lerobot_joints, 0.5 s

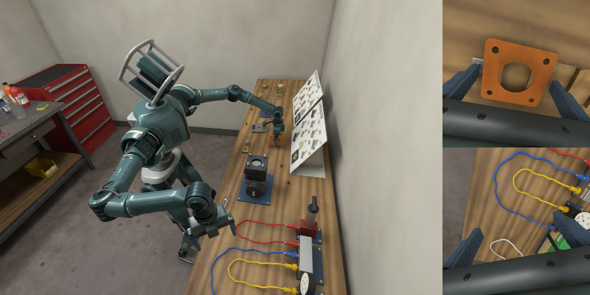R joints 124 75 -112 88 -84 95 -113, 453 -483 309, 12 -1 -99, 82 57 9, 110. L joints 81 41 -111 46 105 -65 3, 567 429 29, 0 0 -100, -2 100 0, 110. Torso joints 429. Base. Camera 634 -824 992, -27 73 -63, 96 28 -9
{"right_j1.pos": 124.3, "right_j2.pos": 74.8, "right_j3.pos": -112.2, "right_j4.pos": 87.7, "right_j5.pos": -83.7, "right_j6.pos": 94.7, "right_j7.pos": -113.1, "right_grip.pos": 100, "left_j1.pos": 80.6, "left_j2.pos": 41.5, "left_j3.pos": -111.4, "left_j4.pos": 45.6, "left_j5.pos": 105.0, "left_j6.pos": -65.3, "left_j7.pos": 3.2, "left_grip.pos": 100, "t1.pos": 428.6, "forward.pos": 0.0, "left.pos": 0.0, "turn_left.pos": 0.0}

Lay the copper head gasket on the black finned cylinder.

{"right_j1.pos": 124.3, "right_j2.pos": 74.8, "right_j3.pos": -112.2, "right_j4.pos": 87.7, "right_j5.pos": -83.7, "right_j6.pos": 94.7, "right_j7.pos": -113.1, "right_grip.pos": 100, "left_j1.pos": 80.2, "left_j2.pos": 41.3, "left_j3.pos": -111.3, "left_j4.pos": 45.2, "left_j5.pos": 105.0, "left_j6.pos": -65.1, "left_j7.pos": 3.1, "left_grip.pos": 97, "t1.pos": 428.6, "forward.pos": 0.1, "left.pos": 0.0, "turn_left.pos": 0.0}
